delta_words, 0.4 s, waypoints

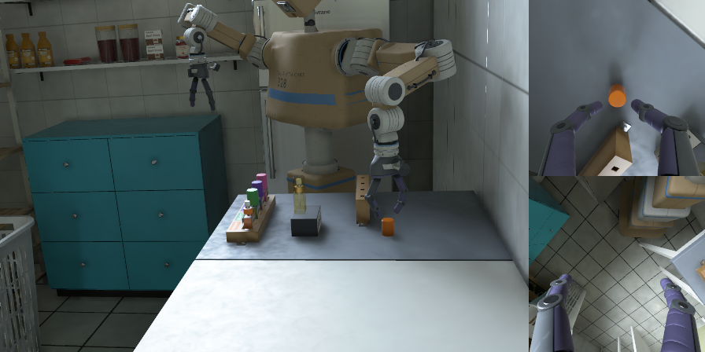R -244 310 2096, 0 100 0, 58 0 -82, 126, tips 0 -74 146, 0 74 147. L 278 515 1431, 0 100 0, -91 0 -42, 41, tips 0 29 146, 0 -29 146. Base. Camera 581, -2 27 96, 100 7 0

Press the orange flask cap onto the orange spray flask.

R right 0 tipaway 0t500500500i500500500 L left 1 down 14t500501500i500500500 B500500500
